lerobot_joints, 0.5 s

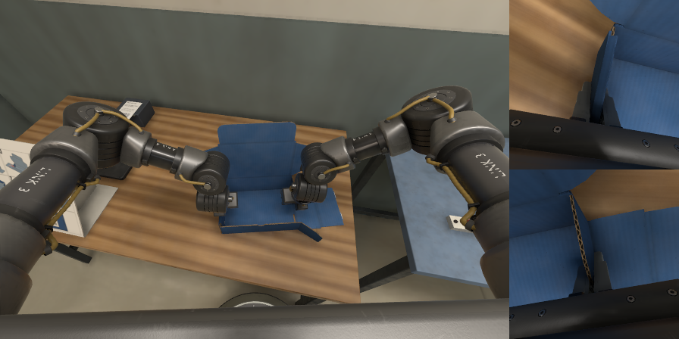R joints 81 18 -124 105 -51 -37 -11, 487 -148 18, 34 3 -94, 7 -100 0, 3. L joints 77 9 -118 104 -67 -43 7, 477 97 28, 42 2 -91, 4 -100 0, 11. Torso joints 788. Base. Head -2 53. Camera 120 -2 696, 60 -2 -80, -3 -100 0
{"right_j1.pos": 81.2, "right_j2.pos": 18.1, "right_j3.pos": -124.3, "right_j4.pos": 105.2, "right_j5.pos": -51.4, "right_j6.pos": -36.7, "right_j7.pos": -11.4, "right_grip.pos": 3, "left_j1.pos": 77.4, "left_j2.pos": 9.4, "left_j3.pos": -117.9, "left_j4.pos": 104.3, "left_j5.pos": -66.9, "left_j6.pos": -43.5, "left_j7.pos": 7.4, "left_grip.pos": 10, "t1.pos": 788.4, "forward.pos": 0.0, "left.pos": 0.0, "turn_left.pos": 0.0, "pan.pos": -1.6, "tilt.pos": 53.5}

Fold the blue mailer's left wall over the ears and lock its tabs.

{"right_j1.pos": 81.4, "right_j2.pos": 18.3, "right_j3.pos": -124.4, "right_j4.pos": 104.9, "right_j5.pos": -51.4, "right_j6.pos": -36.0, "right_j7.pos": -12.2, "right_grip.pos": 4, "left_j1.pos": 75.2, "left_j2.pos": 9.6, "left_j3.pos": -119.0, "left_j4.pos": 101.6, "left_j5.pos": -63.3, "left_j6.pos": -44.9, "left_j7.pos": 3.5, "left_grip.pos": 8, "t1.pos": 786.8, "forward.pos": 0.0, "left.pos": 0.0, "turn_left.pos": 0.0, "pan.pos": -1.6, "tilt.pos": 53.5}
